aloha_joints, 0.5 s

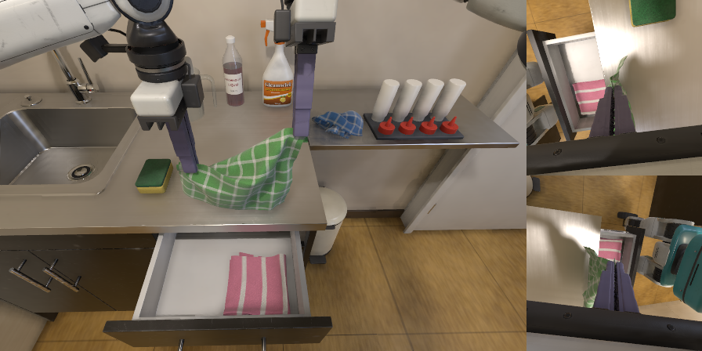R joints 110 5 -97 48 123 -114 -42, 480 -60 1142, -35 0 -94, -94 0 35, 3. L joints 99 31 -84 93 98 -100 -28, 475 134 1067, 0 0 -100, 100 0 0, 3. Torso joints 400. Base. Head 0 46. Camera 151 0 1371, 70 0 -72, 0 -100 0
[1.731, 0.548, -1.472, 1.617, 1.719, -1.747, -0.482, 0.02, 1.920, 0.087, -1.687, 0.841, 2.147, -1.990, -0.736, 0.02, 0.400, 0.000, 0.000, 0.000, 0.001, 0.801]

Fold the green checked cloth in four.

[1.730, 0.555, -1.470, 1.636, 1.721, -1.746, -0.469, 0.03, 1.925, 0.109, -1.680, 0.895, 2.151, -1.974, -0.706, 0.03, 0.400, 0.000, 0.000, 0.000, 0.001, 0.799]
